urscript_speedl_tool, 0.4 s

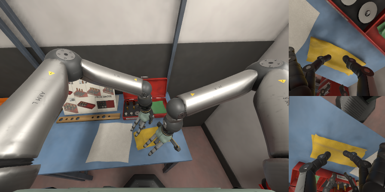R 97 581 220, -7 99 10, -80 0 -60, 32, tips 0 -25 145, 23 103 129, 0 24 146, -23 101 131. L 17 595 321, 6 99 -9, 80 0 60, 29, tips 0 25 145, 23 -103 129, 0 -23 146, -23 -100 131. Base. Head 0 45. Camera 670, 0 71 70, 100 0 0

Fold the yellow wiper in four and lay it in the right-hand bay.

speedl(in_tool([-0.019, 0.027, 0.006, 0.07, -0.05, 0.42]), a=5) # right
rq_move(192) # right
set_thumb([0.000, 0.000, 0.000]) # right
set_index([0.000, 0.000, 0.000]) # right
set_middle([0.000, 0.000, 0.000]) # right
set_ring([0.000, 0.000, 0.000]) # right
speedl(in_tool([-0.012, 0.022, 0.030, 0.06, -0.07, 0.43]), a=5) # left
rq_move(196) # left
set_thumb([0.000, 0.000, 0.000]) # left
set_index([0.000, 0.000, 0.000]) # left
set_middle([0.000, 0.000, 0.000]) # left
set_ring([0.000, 0.000, 0.000]) # left
set_base([0.000, 0.000, 0.000])
set_head([0.00, 0.00])
